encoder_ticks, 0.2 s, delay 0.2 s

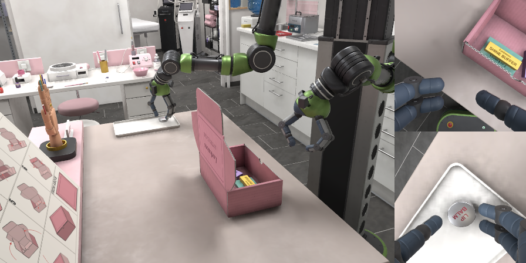R joints 48 3 93 -21 -61 -147, 368 -587 34, 0 0 -100, -23 97 0, 45, tips 0 -31 145, 12 31 146, -12 31 146. L joints -7 -8 117 37 -80 91, 496 112 127, 43 1 -90, 1 -100 0, 34, tips 0 26 129, 12 -26 130, -12 -25 131. Torso joints 732. Base. Camera 1237 480 527, -65 -65 -39, -69 72 -5
2592,2082,3104,1814,1352,379,45,0,-31,145,12,31,146,-12,31,146,1968,1955,3376,2467,1135,3087,34,0,26,129,12,-26,130,-12,-25,131,732,0,0,2048

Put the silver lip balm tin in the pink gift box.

2592,2083,3078,1808,1376,390,50,0,-34,145,12,33,146,-12,33,146,1968,1955,3376,2467,1135,3087,34,0,25,129,12,-26,130,-12,-26,130,732,0,0,2048
